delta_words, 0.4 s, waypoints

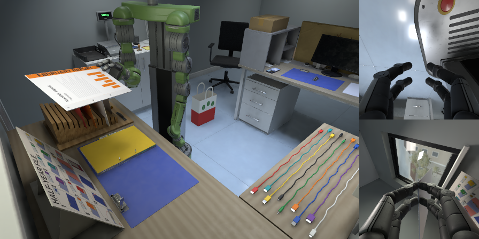R -336 348 921, -36 -46 -81, -50 83 -24, 0, tips 18 -7 146, 18 6 145, -18 6 145, -18 -7 146. L 33 1172 1344, 26 94 24, -71 2 70, 29, tips 18 23 146, 18 -22 147, -18 -22 147, -18 22 147. Base. Camera 1576, 1 55 84, 100 -1 0

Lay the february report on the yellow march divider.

R right 54 down 141 away 26 tipaway 5 cw 12 tipright 20t500527483i500465475m500465476r500536474 L right 0 open 1t500500501i500499500m500499500r500501500
